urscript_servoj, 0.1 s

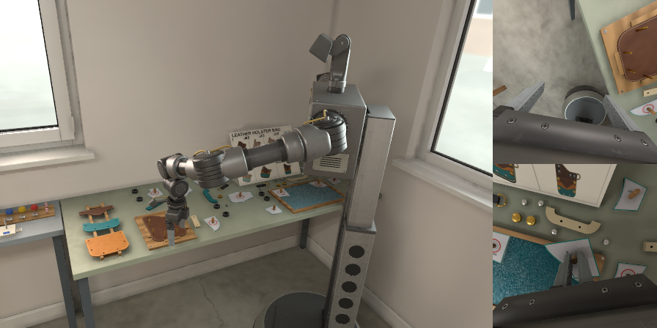R joints 16 94 -123 117 37 -26 -83, 70 -577 95, 26 -13 -96, -42 -91 1, 12. L joints 75 27 -97 71 -73 -8 134, 577 259 132, 0 0 -100, 0 -100 0, 110. Torso joints 837. Base. Camera 157 1405 970, 13 -90 -41, -98 -17 5
servoj([0.2708, 1.6366, -2.1542, 2.0443, 0.6531, -0.4520, -1.4425]) # right
rq_move(228) # right
servoj([1.3144, 0.4685, -1.6932, 1.2342, -1.2705, -0.1370, 2.3301]) # left
rq_move(0) # left
set_torso([0.837])
set_base([0.000, 0.000, 0.0000])

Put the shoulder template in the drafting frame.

servoj([0.2981, 1.6106, -2.0828, 2.1197, 0.5723, -0.4385, -1.8437]) # right
rq_move(255) # right
set_base([0.000, 0.000, 0.0003])
